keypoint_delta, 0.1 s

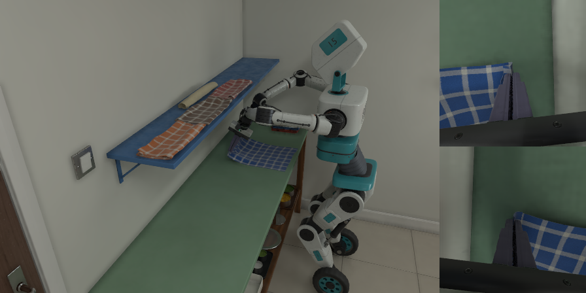R 114 930 2059, -39 91 16, 85 42 -33, 3. L 29 929 1837, -40 90 14, -85 -43 32, 3. Base. Camera 999, -2 44 90, 100 4 0

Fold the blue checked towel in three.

R478517509495496503503500500 L477517508494496502502500499 B500500500
